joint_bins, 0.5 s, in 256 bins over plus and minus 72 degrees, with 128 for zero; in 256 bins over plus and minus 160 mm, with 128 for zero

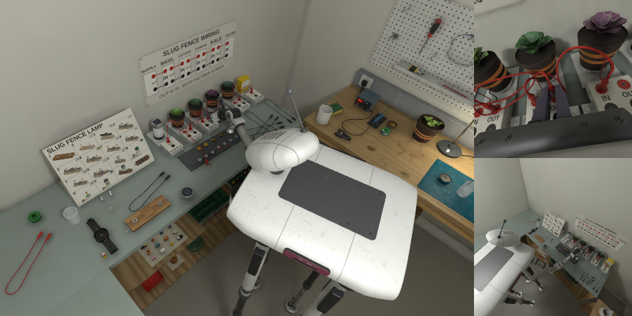R joints 88 59 -53 76 -119 58 -16, 739 -569 917, 79 -24 -56, -29 -96 0, 10. Torso joints 616. Base. Camera 51 642 2166, 24 -61 -76, -88 -46 9

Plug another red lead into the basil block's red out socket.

128 126 127 127 128 126 126 0 128 128 128 128
